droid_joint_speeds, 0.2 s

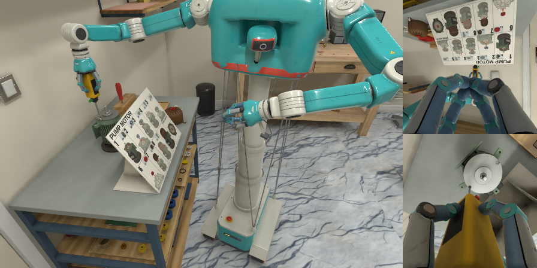R joints 36 69 -19 70 70 -99 -101, 459 -588 1149, 1 -1 -100, -16 99 -1, 35, tips 0 -25 122, 24 0 122, 0 24 122, -25 0 122. L joints 53 45 -70 100 -62 28 74, 417 6 1125, 0 -91 -42, 71 30 -63, 0, tips 0 6 123, 9 0 122, 0 -7 122, -9 0 122. Torso joints 671. Base. Camera 1059 257 1528, -73 -40 -56, -46 89 -3

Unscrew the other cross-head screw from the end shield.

[0.06, 0.10, 0.08, 0.13, 0.11, -0.16, 0.06, 0.84, 0.000, 0.000, 0.000, 0.000, 0.000, 0.000, 0.000, 0.000, 0.000, 0.000, 0.000, 0.000, -0.02, 0.03, 0.01, 0.03, 0.00, -0.01, -0.01, 1.00, 0.000, 0.000, 0.000, 0.000, 0.000, 0.000, 0.000, 0.000, 0.000, 0.000, 0.000, 0.000, 0.001, 0.000, 0.000, 0.00]
